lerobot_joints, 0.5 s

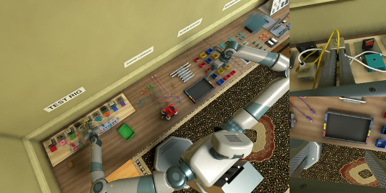R joints -6 124 15 113 124 -84 27, 437 -462 402, 0 0 -100, 0 -100 0, 128. L joints 73 66 -101 83 13 -17 82, 774 551 75, 85 0 -52, 0 -100 0, 6. Torso joints 695. Base. Camera 245 324 1353, 32 -24 -92, -59 -81 0
{"right_j1.pos": -5.7, "right_j2.pos": 124.1, "right_j3.pos": 15.5, "right_j4.pos": 112.6, "right_j5.pos": 124.5, "right_j6.pos": -84.4, "right_j7.pos": 27.1, "right_grip.pos": 100, "left_j1.pos": 72.7, "left_j2.pos": 66.0, "left_j3.pos": -101.4, "left_j4.pos": 83.2, "left_j5.pos": 13.2, "left_j6.pos": -17.1, "left_j7.pos": 81.9, "left_grip.pos": 5, "t1.pos": 694.7, "forward.pos": 0.0, "left.pos": 0.0, "turn_left.pos": 0.0}

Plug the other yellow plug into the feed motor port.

{"right_j1.pos": -6.2, "right_j2.pos": 124.5, "right_j3.pos": 15.8, "right_j4.pos": 112.2, "right_j5.pos": 124.8, "right_j6.pos": -84.4, "right_j7.pos": 27.1, "right_grip.pos": 100, "left_j1.pos": 73.8, "left_j2.pos": 64.9, "left_j3.pos": -104.5, "left_j4.pos": 81.8, "left_j5.pos": 16.3, "left_j6.pos": -16.3, "left_j7.pos": 80.5, "left_grip.pos": 7, "t1.pos": 693.4, "forward.pos": -0.1, "left.pos": -0.1, "turn_left.pos": 0.0}
